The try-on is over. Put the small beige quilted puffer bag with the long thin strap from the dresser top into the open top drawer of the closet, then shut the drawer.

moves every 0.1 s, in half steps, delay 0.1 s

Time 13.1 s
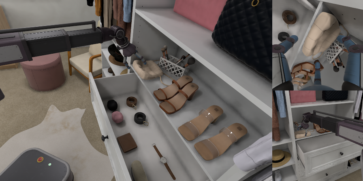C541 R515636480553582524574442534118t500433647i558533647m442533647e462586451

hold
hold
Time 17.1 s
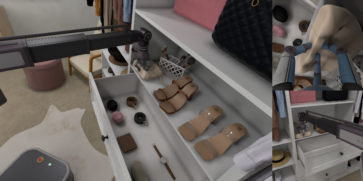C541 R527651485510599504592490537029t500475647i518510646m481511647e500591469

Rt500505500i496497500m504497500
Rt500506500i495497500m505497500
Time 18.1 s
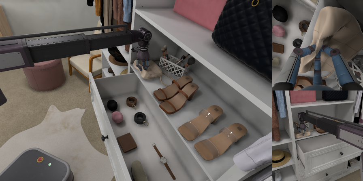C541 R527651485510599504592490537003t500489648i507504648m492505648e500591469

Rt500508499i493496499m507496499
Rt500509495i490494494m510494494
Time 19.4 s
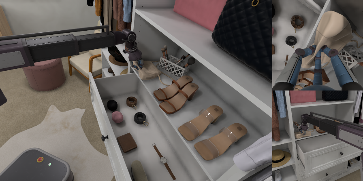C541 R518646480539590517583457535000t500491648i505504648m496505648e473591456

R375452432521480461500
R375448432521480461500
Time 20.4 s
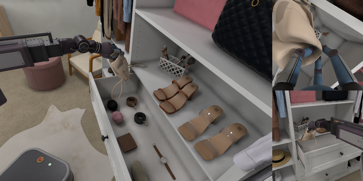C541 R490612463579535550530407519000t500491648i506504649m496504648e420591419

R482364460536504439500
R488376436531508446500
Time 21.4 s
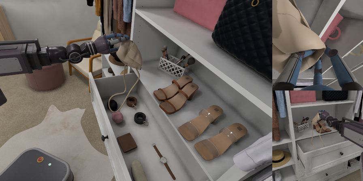C541 R497578429591479537481402492000t500491648i506504649m496505648e418591397

R560498367502524496500
R555498374502522496500
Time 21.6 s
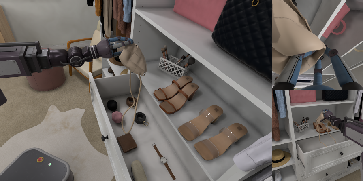C541 R503577418593478531479402493000t500491648i506504649m496505648e422591391

R550500382501520498500
R544500397501518498500
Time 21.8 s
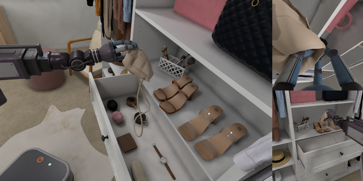C541 R507576408594477525478403494000t500491648i506504649m496505648e425591386

R537500412501516498500
R530500428501514498500
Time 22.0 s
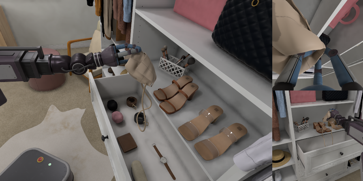C541 R511576399595477520477403495000t500491648i506504649m496505648e428591382

R522502442501512498500
R515502459
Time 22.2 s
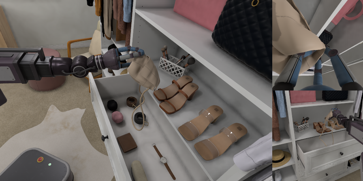C541 R514576393596476517477403496000t500491648i506504649m496505648e430591378

R510502472
R507504483
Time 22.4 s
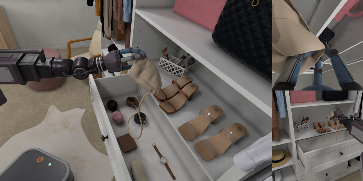C541 R515576389596476514476403496000t500491648i506504649m496505648e431591377

R503504493500502500500
hold
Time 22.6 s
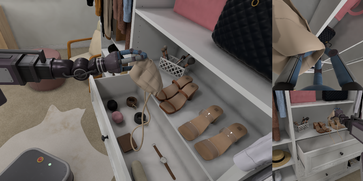C541 R516575387596476513476403497000t500491648i506504649m496505648e432591375

hold
R500504500
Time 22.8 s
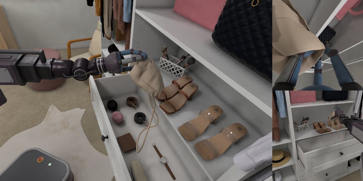C541 R516576387596476513476403497000t500491648i506504649m496505648e432591375

hold
hold
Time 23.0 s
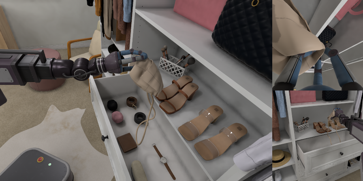C541 R516576387596476513476403497000t500491648i506504649m496505648e432591376

hold
hold
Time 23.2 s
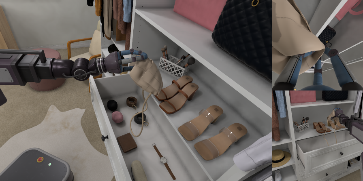C541 R516576387596476513476403497000t500491648i506504649m496505648e432591376

hold
hold
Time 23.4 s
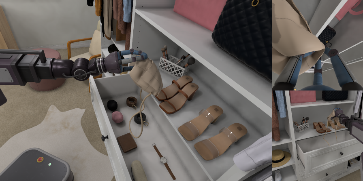C541 R516576387596476513476403497000t500491648i506504649m496505648e432591376

hold
hold
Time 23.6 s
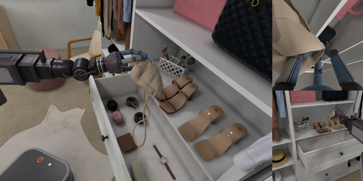C541 R516576387596476513476403497000t500491648i506504649m496505648e432591376

hold
hold
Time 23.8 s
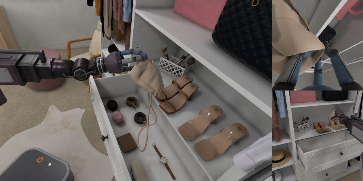C541 R516576387596476513476403497000t500491648i506504649m496505648e432591376

R502516501498500506500
R506532500497500512500
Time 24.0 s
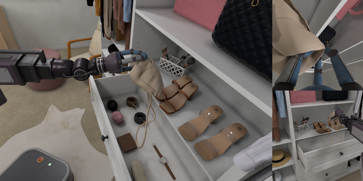C541 R516576387596476513476403497000t500491648i506504649m496505648e432591376

R510560502495500526500
R514586504494500539500
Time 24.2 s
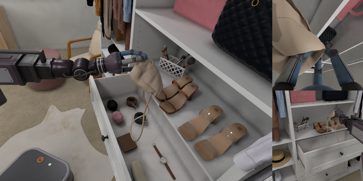C541 R516577387597478513478402497000t500491648i506504649m496505648e432591375

R514608504494500550500
R512622503494500556500
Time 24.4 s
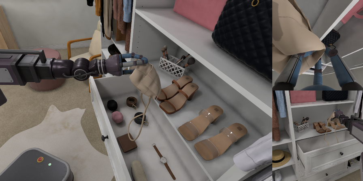C541 R517582387598487513487401499000t500491648i506504649m496505648e432591376

R512634503493500562500
R513644505491500568500
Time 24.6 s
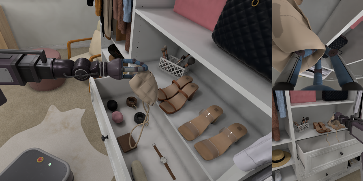C541 R518591387599502513502400500000t500491648i506504649m496505648e433591376

R516652509489498573500
R519656510489498578500
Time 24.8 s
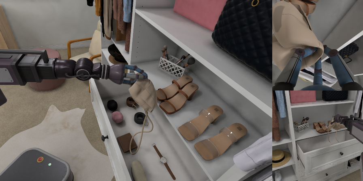C541 R519602388597519513519402502000t500491648i506504649m496505648e435591376

R524654515486494581500
R531646520483490582500
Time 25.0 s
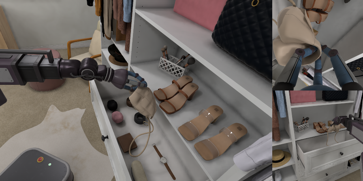C541 R521614388591539513538408506000t500491648i506504649m496505648e440591377

R537636524481484581500
R545622528479480580500
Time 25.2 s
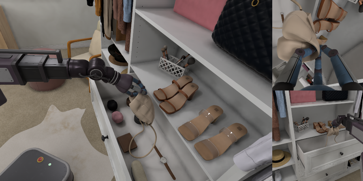C541 R523626390581558512557418510000t500491648i506504649m496505648e448591378

R546606524480476578500
R545590521479474576500
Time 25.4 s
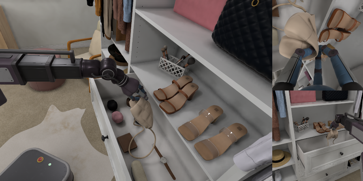C541 R526636392566574512572433517000t500491648i506504649m496505648e460591380

R539572514481474570500
R531554509483476560500
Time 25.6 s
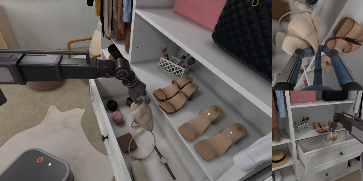C541 R529643394549587512583450526000t500491648i506504649m496505648e474591383

R523538503487482547500
R515524500490488535500
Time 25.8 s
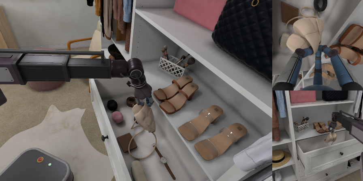C541 R531648394532594510588467534000t500491648i506504649m496505648e487591385

R509516499493492521500
hold
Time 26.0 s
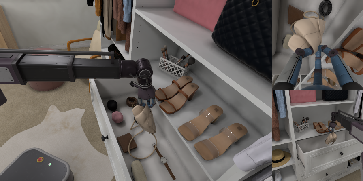C541 R532650394521597508590477538000t500492648i506504649m496505648e495591386

hold
R500506500499500502500
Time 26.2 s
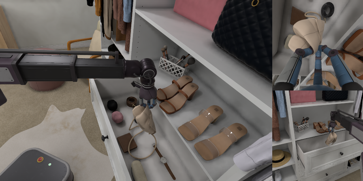C541 R533651394517598507590482540000t500492648i506504649m496505648e498591386

hold
hold
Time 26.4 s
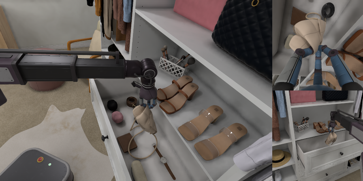C541 R533651394516598507590482540000t500492648i506504649m496505648e498591386

hold
hold
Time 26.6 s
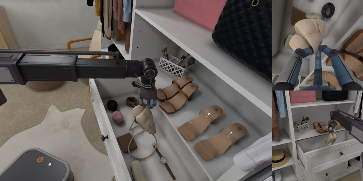C541 R533651394516598507590482540000t500492648i506504649m496505648e498591386

R500506500
R500512500e501508498
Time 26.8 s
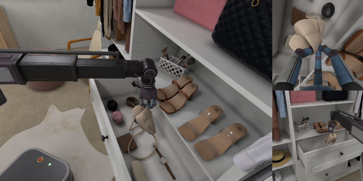C541 R533651394516598507590483540000t500492648i506504649m496505648e498591387

R500524500e501518498
R500538500e501532498
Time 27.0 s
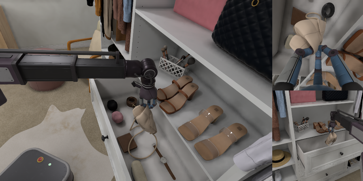C541 R533651394516598507590483540000t500492648i506504649m496505648e498591386

R500552500e502546501
R500564500e502554501
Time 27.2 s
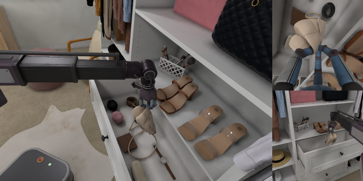C541 R533653394516598507590483540000t500492648i506504649m496505648e498593386

R500574500e504560502
R500580500e506562502
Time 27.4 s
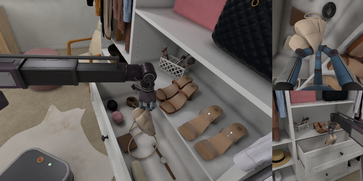C541 R533657394516598507590483540000t500492648i506504649m496505648e498597386

R500580500e504562502
R500580500e502562501
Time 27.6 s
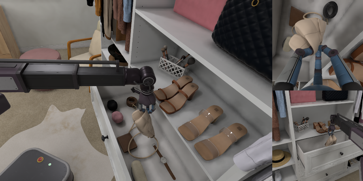C541 R533662394516599507590483540000t500492648i506504649m496505648e498602387

R500582500e502562501
R500580500e502562501
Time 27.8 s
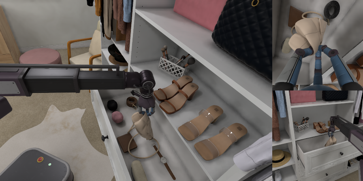C541 R533667394515599507590483540000t500492648i506504649m496505648e499607387

R500580500e502562501
R500578500e500562500
